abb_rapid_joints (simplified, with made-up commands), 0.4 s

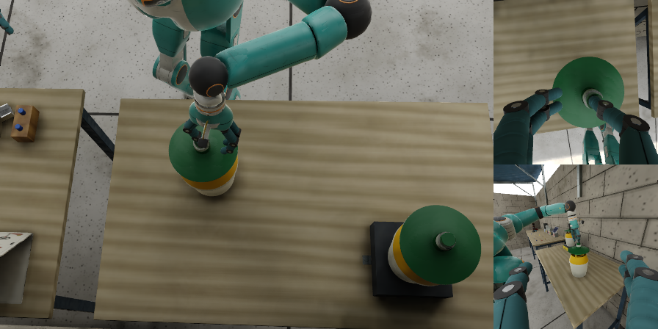R joints 21 51 19 131 122 -62 56, 345 -158 385, 20 98 -7, 98 -19 2, 126, tips 0 -75 146, 12 74 147, -12 74 147. L joints 93 91 -67 111 -81 87 -36, 453 339 279, 18 1 -98, 19 -98 3, 39, tips 0 28 146, 12 -28 146, -12 -28 147. Torso joints 469. Base. Camera 769 610 1318, -27 -17 -95, -40 91 -4
T_ROB_R: MoveAbsJ [21.5,51.2,19.4,131.2,122.4,-62.1,56.5], v10, fine, tool0;
T_ROB_R: g_MoveTo 126.1;
T_ROB_R: Set_thumb [0.0,-74.9,145.6];
T_ROB_R: Set_index [11.5,73.6,146.7];
T_ROB_R: Set_middle [-11.5,73.6,146.7];
T_ROB_L: MoveAbsJ [93.1,90.9,-67.0,111.0,-80.9,86.5,-36.0], v10, fine, tool0;
T_ROB_L: g_MoveTo 39.2;
T_ROB_L: Set_thumb [0.0,28.4,145.6];
T_ROB_L: Set_index [11.5,-27.8,146.5];
T_ROB_L: Set_middle [-11.5,-27.9,147.0];
Set_torso [469.3];
Set_base [0.0,0.0,0.0];

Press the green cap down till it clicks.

T_ROB_R: MoveAbsJ [21.2,51.1,19.5,131.3,122.4,-62.2,56.4], v10, fine, tool0;
T_ROB_L: MoveAbsJ [97.2,91.9,-67.3,114.3,-80.5,89.5,-32.8], v80, fine, tool0;
T_ROB_L: g_MoveTo 44.7;
T_ROB_L: Set_thumb [0.0,32.3,147.5];
T_ROB_L: Set_index [11.5,-28.0,146.4];
T_ROB_L: Set_middle [-11.5,-27.8,147.1];
Set_torso [470.5];
